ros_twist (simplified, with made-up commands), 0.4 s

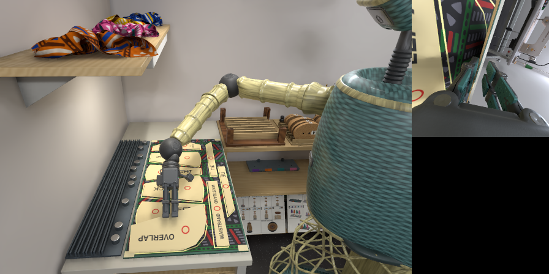R 635 170 859, -25 75 -61, -19 58 79, 20. Base. Camera 374 756 1490, 21 -86 -47, -97 -24 1

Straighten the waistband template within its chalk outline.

twist: {linear: {x: 0.012, y: -0.037, z: -0.072}, angular: {x: 0.00, y: 0.00, z: 0.00}}
gripper: {position: 0.020}
cmd_vel: {linear: {x: 0.000, y: 0.000}, angular: {z: 0.000}}
